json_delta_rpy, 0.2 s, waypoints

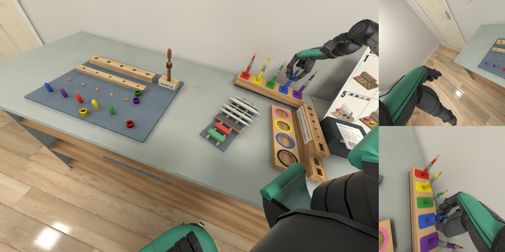R 390 -739 916, -4 -13 -99, 99 -15 -2, 15, tips 15 32 124, 24 63 125, 6 63 126, -10 40 65, -21 39 58. L 484 288 1290, 0 0 -100, -95 -30 0, 96, tips 15 12 123, 21 -106 124, 4 -106 125, -13 -107 122, -28 -104 102. Base. Head -32 39. Camera 168 -46 1203, 50 -42 -76, -52 -84 12

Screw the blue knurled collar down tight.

{"right": {"position": {"x": 0.5, "y": -0.5, "z": 0.6}, "rotation": {"roll": -0.8, "pitch": -0.4, "yaw": -47.8}, "grip": 0.00, "thumb": {"thumb_x": 1.5, "thumb_y": 11.2, "thumb_z": -3.8}, "index": {"index_x": -0.8, "index_y": -4.6, "index_z": -1.8}, "middle": {"middle_x": 0.0, "middle_y": -8.1, "middle_z": -3.1}, "ring": {"ring_x": 0.0, "ring_y": -0.1, "ring_z": -4.0}, "little": {"little_x": 0.3, "little_y": 0.1, "little_z": -3.5}}, "left": {"position": {"x": 0.7, "y": 0.3, "z": -0.3}}, "base": {"forward": -0.2, "left": -0.3, "turn_left": 0.0}, "head": {"pan": 0.0, "tilt": -0.9}}
